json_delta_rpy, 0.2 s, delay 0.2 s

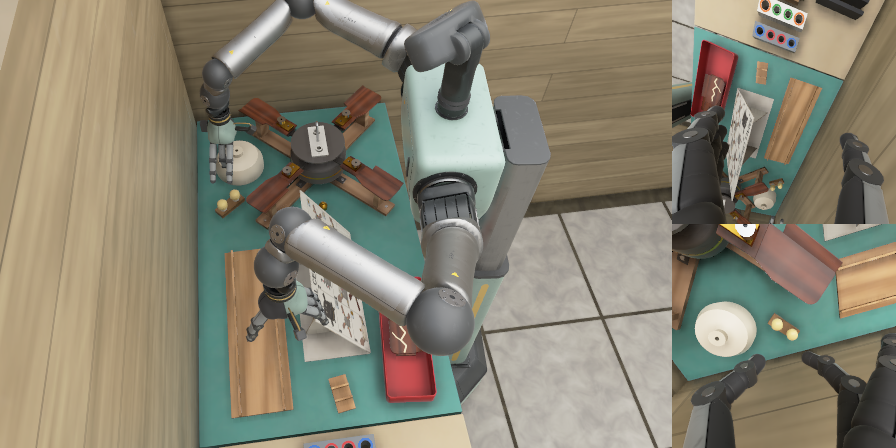R 606 -238 237, 1 6 -100, 7 100 6, 41, tips 0 -31 145, 23 102 130, 0 28 147, -23 103 129. L 407 382 442, 0 0 -100, 94 35 0, 126, tips 0 76 145, 23 -74 147, 0 -74 147, -23 -74 147. Base. Camera 312 895 1565, -1 -56 -83, -100 2 0

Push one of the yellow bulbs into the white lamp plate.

{"right": {"position": {"x": 0.5, "y": 0.7, "z": -22.4}, "rotation": {"roll": -0.6, "pitch": 0.1, "yaw": 0.1}}, "left": {"position": {"x": 0.7, "y": 0.3, "z": -0.3}}}
